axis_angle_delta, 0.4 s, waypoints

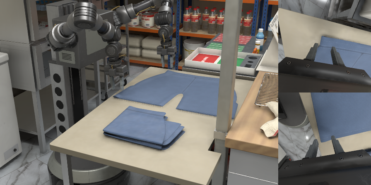R 396 -199 872, 7 0 -100, 99 9 7, 42. L 470 238 872, 7 1 -100, 99 9 7, 42. Base. Camera 1426 -1702 1628, -47 79 -40, 86 51 -1

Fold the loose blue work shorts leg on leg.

right position: 0.0 -0.1 -3.6; rotation: 0.27 -0.95 0.14 0.1
left position: 0.0 0.0 -3.7
base: 0.0 0.0 0.0
